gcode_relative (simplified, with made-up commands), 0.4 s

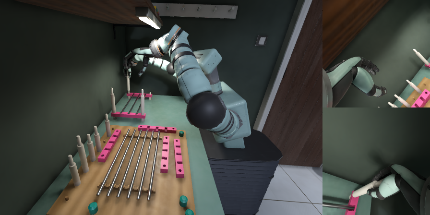R 736 -444 202, 0 0 -100, 92 -40 -1, 17, tips 13 23 105, 19 54 107, 3 51 106. L 537 170 386, 41 -8 -91, -89 16 -42, 43, tips 9 -11 104, 18 -67 106, 4 -67 105. Base. Camera 394 778 512, 4 -90 -42, -100 -6 4

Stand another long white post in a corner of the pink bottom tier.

T1 G91 G1 X2.6 Y-21.8 Z-5.1 A0.4 B-0.1 C-1.2 S2.1
T2 G91 G1 X-0.1 Y-0.3 Z0.1
